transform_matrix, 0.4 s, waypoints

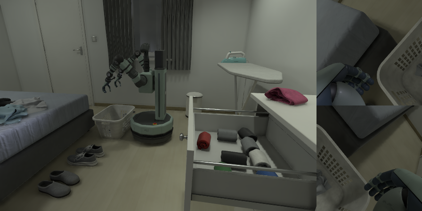R 474 -148 588, -26 0 -97, 97 0 -26, 44, tips 13 11 105, 18 68 105, 3 68 105, -10 68 102. L 471 149 590, -25 -1 -97, -97 0 25, 44, tips 13 -11 104, 18 -68 105, 3 -68 105, -11 -68 102. Base. Camera -468 1945 1066, 19 -93 -32, -98 -19 0
right matrix: 0.002 0.967 -0.256 0.474 1.000 -0.001 0.004 -0.148 0.004 -0.256 -0.967 0.588; gripper: 0.044; thumb: 0.013 0.011 0.105; index: 0.018 0.068 0.105; middle: 0.003 0.068 0.105; ring: -0.010 0.068 0.102
left matrix: 0.000 -0.967 -0.255 0.471 -1.000 0.003 -0.009 0.149 0.010 0.255 -0.967 0.590; gripper: 0.044; thumb: 0.013 -0.011 0.104; index: 0.018 -0.068 0.105; middle: 0.003 -0.068 0.105; ring: -0.011 -0.068 0.102
base: 0.000 0.000 0.000

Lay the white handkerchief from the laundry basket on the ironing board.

right matrix: 0.002 0.967 -0.256 0.474 1.000 -0.001 0.004 -0.148 0.004 -0.256 -0.967 0.488
left matrix: 0.000 -0.967 -0.255 0.472 -1.000 0.003 -0.010 0.149 0.010 0.255 -0.967 0.491
